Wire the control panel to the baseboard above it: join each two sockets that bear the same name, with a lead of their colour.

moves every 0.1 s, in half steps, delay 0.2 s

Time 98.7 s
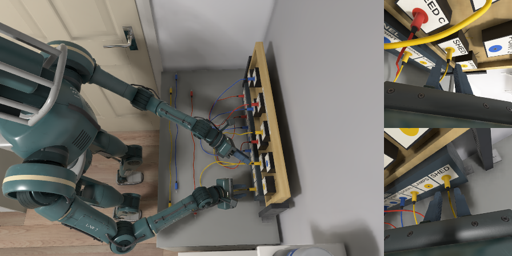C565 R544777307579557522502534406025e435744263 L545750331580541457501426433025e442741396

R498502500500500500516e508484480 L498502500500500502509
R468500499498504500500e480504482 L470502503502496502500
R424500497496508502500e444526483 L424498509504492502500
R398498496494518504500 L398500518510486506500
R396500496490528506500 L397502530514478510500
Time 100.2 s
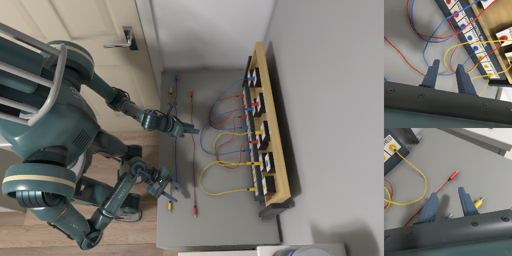C565 R475778302565562456440507420041e395763269 L495762375574565519555458428034e407763410

R446528495490522504500 L444532603520470514500
R478532498 L444532601520470514500
R496526500498504502500 L444532601520470514500
L444530599520470512500e454500523
L442530599520470512500e438506497
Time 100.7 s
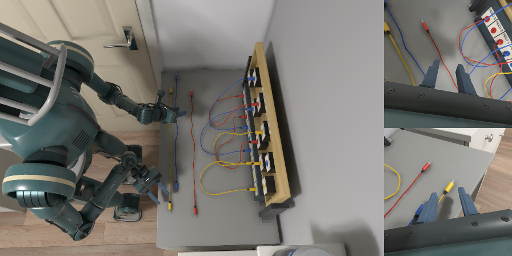C565 R464784301556560442428500431041e387764275 L481770400558567546576477439034e398764418

L442528597520470514500e432508475
L446532589520472512500e439506469
L455538575518476510500e454500485
L471538547512484508500
L490536520504492504500
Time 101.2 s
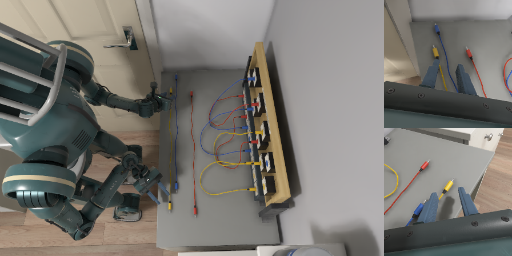C565 R464785301555560442427500431041e387765275 L466778425535562570591496459034e382765418

R500502500 L498526502
hold
hold
hold
hold
